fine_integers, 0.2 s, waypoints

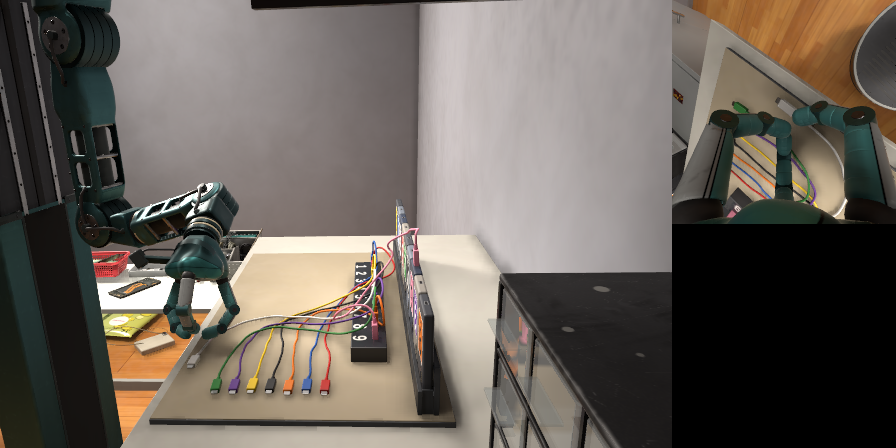R 359 -198 48, 7 -45 -89, -14 88 -45, 10, tips 0 -1 131, 17 10 139, -17 10 139. Base. Camera 759 -858 436, -23 93 -27, 97 24 -3
35877,-19795,4782,-2448,30083,-7239,985,0,-88,13061,1671,965,13864,-1689,975,13901,0,0,0

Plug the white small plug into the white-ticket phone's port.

36003,-20494,4276,-2590,30041,-7237,2681,0,-2288,13861,1898,1123,13637,-1953,1096,13675,-9,1,-1
